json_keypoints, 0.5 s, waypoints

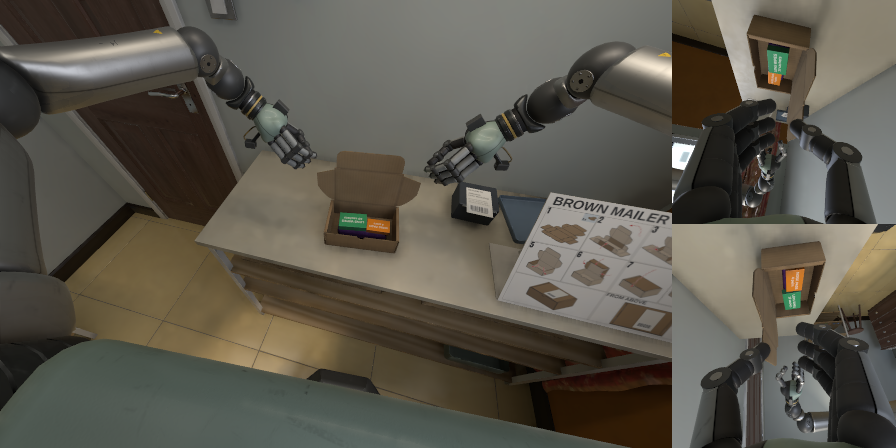R 639 -146 1058, -3 69 -73, -100 -1 3, 32, tips 0 -25 145, 23 22 147, 0 24 146, -23 24 146. L 634 178 1059, -1 -70 -72, 99 9 -10, 16, tips 0 16 142, 23 -18 145, 0 -18 145, -23 -17 145. Base. Head 10 52. Camera 129 12 1445, 60 11 -79, 17 -99 0
{"right": {"points": [642.9, -228.2, 1145.8, 664.9, -145.8, 1057.5, 613.4, -146.2, 1059.3], "thumb": [0.0, -25.5, 145.2], "index": [23.0, 22.4, 146.7], "middle": [0.0, 23.8, 146.4], "ring": [-23.0, 23.8, 146.5]}, "left": {"points": [634.8, 261.2, 1145.1, 651.4, 179.2, 1057.2, 615.8, 176.1, 1060.7], "thumb": [0.0, 15.9, 142.3], "index": [23.0, -17.9, 145.3], "middle": [0.0, -17.8, 145.2], "ring": [-23.0, -17.2, 145.4]}, "base": [0.0, 0.0, 0.000], "head": [0.173, 0.909]}

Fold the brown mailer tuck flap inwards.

{"right": {"points": [681.9, -176.3, 1127.8, 699.7, -83.7, 1050.2, 654.9, -84.1, 1052.4], "thumb": [0.0, -22.9, 145.6], "index": [23.0, 20.6, 146.5], "middle": [0.0, 20.9, 146.0], "ring": [-23.0, 20.9, 146.0]}, "left": {"points": [680.8, 205.1, 1129.7, 701.2, 113.2, 1051.8, 655.2, 112.1, 1054.7], "thumb": [0.0, 22.7, 145.1], "index": [23.0, -20.4, 146.2], "middle": [0.0, -20.3, 146.1], "ring": [-23.0, -20.8, 147.0]}, "base": [0.0, -0.1, 0.000], "head": [0.171, 0.911]}
